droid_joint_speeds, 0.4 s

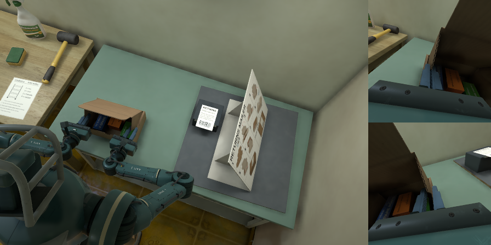R joints 49 30 -97 119 -29 -95 98, 453 -75 120, 96 -4 -26, -5 -100 -3, 15. L joints 39 45 -87 125 -35 -82 96, 452 151 117, 97 3 -26, 4 -100 2, 2. Torso joints 433. Base. Camera 18 -396 1262, 43 9 -90, 29 -95 5

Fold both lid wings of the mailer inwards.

[0.13, 0.20, 0.14, 0.57, 0.59, -0.19, -0.65, 0.81, 0.00, 0.00, 0.00, 0.00, 0.00, 0.00, 0.00, 1.00, 0.000, 0.000, 0.000, 0.000]
